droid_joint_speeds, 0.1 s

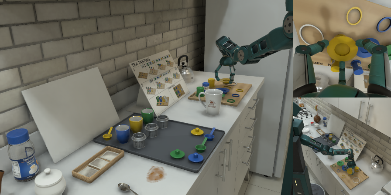R joints 95 56 47 -34 -83 -119, -28 -593 76, 2 0 -100, 92 39 2, 80, tips 0 -48 152, 42 24 152, -42 24 152. Torso joints 722. Base. Camera 899 746 539, -27 -90 -34, -95 30 -5

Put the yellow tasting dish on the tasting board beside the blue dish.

[0.02, 0.07, -0.27, 0.00, 0.14, 0.11, 0.56, 0.000, 0.000, 0.000, 0.000, 0.000, 0.000, 0.000, 0.000, 0.000, 0.000, 0.000, 0.000, 0.00]
